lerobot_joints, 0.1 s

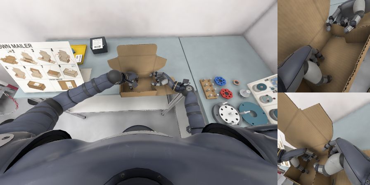R joints -7 14 1 100 93 -55 -2, 455 -105 912, -4 98 -22, 100 5 7, 29, tips 27 20 124, 20 85 126, 6 43 73, -10 40 65, -21 39 59. L joints 37 31 -65 111 30 -63 41, 454 13 868, -7 -12 -99, -85 52 0, 35, tips 15 -12 125, 15 -81 126, 6 -43 74, -10 -40 66, -22 -39 59. Torso joints 757. Base. Head -2 64. Camera 110 -1 1447, 44 -2 -90, -4 -100 0
{"right_j1.pos": -7.2, "right_j2.pos": 14.0, "right_j3.pos": 1.4, "right_j4.pos": 99.8, "right_j5.pos": 92.8, "right_j6.pos": -54.7, "right_j7.pos": -1.7, "right_grip.pos": 30, "right_thumb_x.pos": 26.6, "right_thumb_y.pos": 20.5, "right_thumb_z.pos": 123.9, "right_index_x.pos": 19.5, "right_index_y.pos": 84.7, "right_index_z.pos": 125.7, "right_middle_x.pos": 6.3, "right_middle_y.pos": 43.5, "right_middle_z.pos": 73.0, "right_ring_x.pos": -9.9, "right_ring_y.pos": 40.5, "right_ring_z.pos": 64.9, "right_little_x.pos": -21.1, "right_little_y.pos": 39.1, "right_little_z.pos": 58.6, "left_j1.pos": 37.2, "left_j2.pos": 31.4, "left_j3.pos": -65.2, "left_j4.pos": 111.3, "left_j5.pos": 30.1, "left_j6.pos": -63.4, "left_j7.pos": 41.1, "left_grip.pos": 36, "left_thumb_x.pos": 15.0, "left_thumb_y.pos": -12.4, "left_thumb_z.pos": 124.7, "left_index_x.pos": 15.0, "left_index_y.pos": -80.7, "left_index_z.pos": 125.6, "left_middle_x.pos": 6.2, "left_middle_y.pos": -43.3, "left_middle_z.pos": 74.4, "left_ring_x.pos": -10.3, "left_ring_y.pos": -39.9, "left_ring_z.pos": 65.9, "left_little_x.pos": -21.6, "left_little_y.pos": -38.8, "left_little_z.pos": 59.3, "t1.pos": 757.0, "forward.pos": 0.0, "left.pos": 0.0, "turn_left.pos": 0.0, "pan.pos": -2.4, "tilt.pos": 64.1}

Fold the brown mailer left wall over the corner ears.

{"right_j1.pos": -7.1, "right_j2.pos": 14.4, "right_j3.pos": 0.9, "right_j4.pos": 100.5, "right_j5.pos": 91.6, "right_j6.pos": -54.7, "right_j7.pos": 0.8, "right_grip.pos": 46, "right_thumb_x.pos": 16.6, "right_thumb_y.pos": 3.5, "right_thumb_z.pos": 124.9, "right_index_x.pos": 15.5, "right_index_y.pos": 88.7, "right_index_z.pos": 125.7, "right_middle_x.pos": 6.3, "right_middle_y.pos": 43.6, "right_middle_z.pos": 72.3, "right_ring_x.pos": -9.9, "right_ring_y.pos": 40.5, "right_ring_z.pos": 65.0, "right_little_x.pos": -20.8, "right_little_y.pos": 39.1, "right_little_z.pos": 58.6, "left_j1.pos": 36.3, "left_j2.pos": 31.0, "left_j3.pos": -65.6, "left_j4.pos": 109.3, "left_j5.pos": 29.3, "left_j6.pos": -61.7, "left_j7.pos": 40.6, "left_grip.pos": 36, "left_thumb_x.pos": 15.4, "left_thumb_y.pos": -13.2, "left_thumb_z.pos": 124.8, "left_index_x.pos": 15.1, "left_index_y.pos": -80.5, "left_index_z.pos": 125.6, "left_middle_x.pos": 6.1, "left_middle_y.pos": -43.3, "left_middle_z.pos": 74.3, "left_ring_x.pos": -10.4, "left_ring_y.pos": -39.9, "left_ring_z.pos": 65.9, "left_little_x.pos": -21.3, "left_little_y.pos": -38.6, "left_little_z.pos": 58.8, "t1.pos": 756.0, "forward.pos": 0.0, "left.pos": 0.0, "turn_left.pos": 0.0, "pan.pos": -2.4, "tilt.pos": 64.1}
